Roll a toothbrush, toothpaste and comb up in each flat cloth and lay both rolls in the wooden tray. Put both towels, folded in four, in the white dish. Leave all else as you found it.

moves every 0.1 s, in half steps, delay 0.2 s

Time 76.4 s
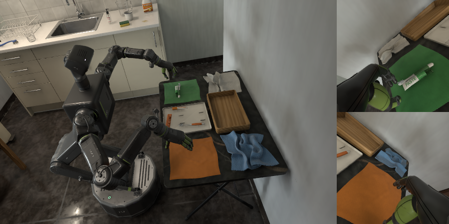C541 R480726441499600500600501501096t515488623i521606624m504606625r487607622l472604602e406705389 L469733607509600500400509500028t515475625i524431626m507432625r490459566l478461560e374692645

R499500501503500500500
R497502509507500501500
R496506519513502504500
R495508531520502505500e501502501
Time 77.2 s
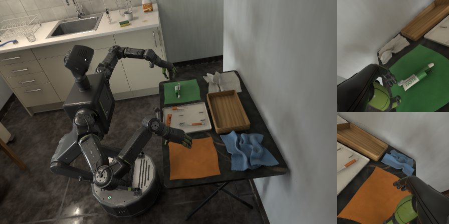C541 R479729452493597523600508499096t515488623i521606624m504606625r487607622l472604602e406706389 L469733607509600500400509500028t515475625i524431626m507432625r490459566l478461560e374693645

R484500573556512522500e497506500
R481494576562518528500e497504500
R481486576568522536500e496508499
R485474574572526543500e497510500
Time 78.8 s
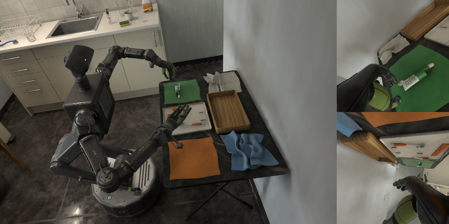C541 R499699479578447535502557582096t515488623i521606624m504606625r487607622l472604602e406712391 L469733607509600500400509500028t515475625i524431626m507432625r490459566l478461560e374693645

R519490471593530574500
R508510477588528572500e514498508
R497526483583526573500
R486536489580528573500
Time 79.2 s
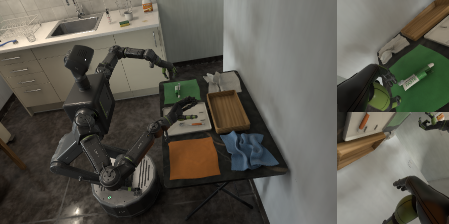C541 R505698472599493489510493599096t515488623i521606624m504606625r487607622l472604602e409712393 L469733607509600500400509500028t515475625i524431626m507432625r490459566l478461560e374693645

R472544495573528571500e513500510
R459550503564528569500e513494507
R451550506557528565500e513496510
R444548510550528564500e513498510
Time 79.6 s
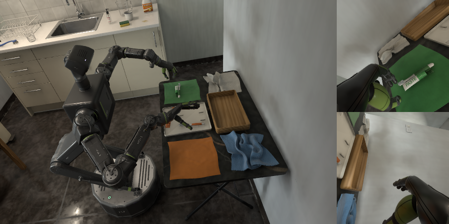C541 R499710470583554483545456578096t515488623i521606624m504606625r487607622l472604602e412712395 L469733607509600500400509500028t515475625i524431626m507432625r490459566l478461560e374693645

R438544510541528558500e512498508
R435540508534528554500e510498507
R435536505527528550500e512498508
R438528505520526546500e513496507
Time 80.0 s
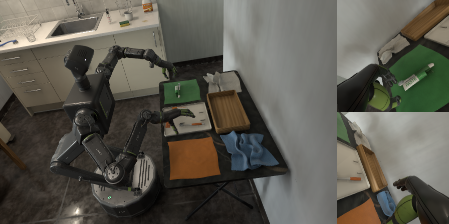C541 R485722473547588493578463551096t515488623i521606624m504606625r487607622l472604602e414711396 L469733607509600500400509500028t515475625i524431626m507432625r490459566l478461560e374693645

R441524502515522539500
R446518499511520535500
R452514496507518531500
R460510496505514524500
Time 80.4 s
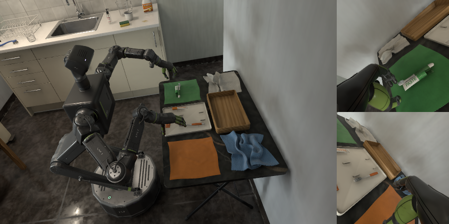C541 R470728474517599499594484532096t515488623i521606624m504606625r487607622l472604602e416711398 L469733607509600500400509500028t515475625i524431626m507432625r490459566l478461560e374693645

R467506497502512518500
R473504497500508514500
R481502496500504508500
hold
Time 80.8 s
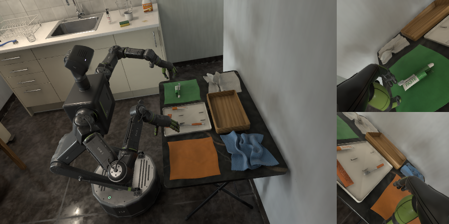C541 R462730473502600500597498523096t515488623i521606624m504606625r487607622l472604602e417711399 L469733607509600500400509500028t515475625i524431626m507432625r490459566l478461560e374693645

R497500497500502503500
L499498499
R500498500500500500500
hold
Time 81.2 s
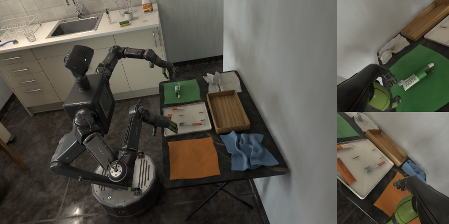C541 R461731473500600500598500521096t515488623i521606624m504606625r487607622l472604602e417711399 L469733607509600500400509500028t515475625i524431626m507432625r490459566l478461560e374693645

hold
hold
R498498496
hold
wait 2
